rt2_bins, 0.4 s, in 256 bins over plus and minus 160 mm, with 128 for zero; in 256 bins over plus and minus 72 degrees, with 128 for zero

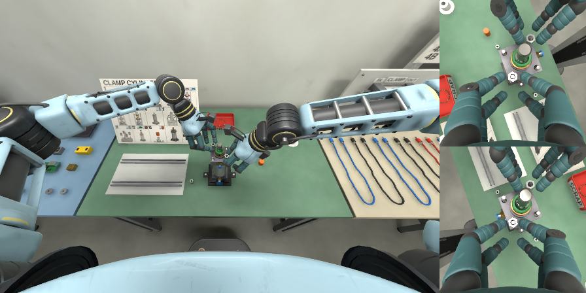R 382 -42 191, 16 41 -90, 93 -36 0, 18, tips 18 -17 131, 19 17 131, -19 15 130, -19 -15 130. L 443 41 190, -16 -41 -90, -93 36 0, 22, tips 19 19 131, 19 -19 131, -19 -17 131, -19 17 131. Base. Head 0 54. Camera 126 0 620, 58 0 -81, 0 -100 0

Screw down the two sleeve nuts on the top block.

0 128 128 128 129 128 129 255 128 132 127 128 124 126 128 124 127 128 131 127 128 129 128 128 128 129 255 128 126 127 128 131 127 128 131 127 128 125 127 128 128 128 128 128
